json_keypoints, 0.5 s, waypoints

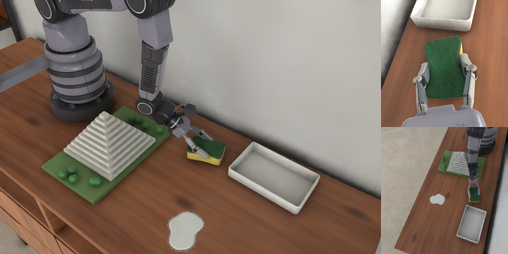R 456 42 875, 71 29 -64, 39 -92 0, 48. Camera 803 -513 1530, -43 61 -67, 81 59 1
{"arm": {"points": [370.4, 6.3, 951.8, 442.3, 73.2, 874.8, 468.8, 10.1, 875.1]}}

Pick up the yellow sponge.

{"arm": {"points": [405.6, -50.9, 992.6, 486.7, 3.6, 915.3, 503.0, -61.4, 915.6]}}
